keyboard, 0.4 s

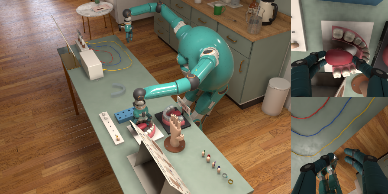R -186 1088 2113, -1 100 0, 25 0 97, 25, tips 0 -22 146, 12 20 147, -12 20 147. L -71 1145 1141, -1 100 0, 89 1 46, 63, tips 0 40 145, 12 -41 147, -12 -39 147. Base. Camera 2039, -3 63 78, 100 4 0

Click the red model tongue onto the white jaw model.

L> f3 x15
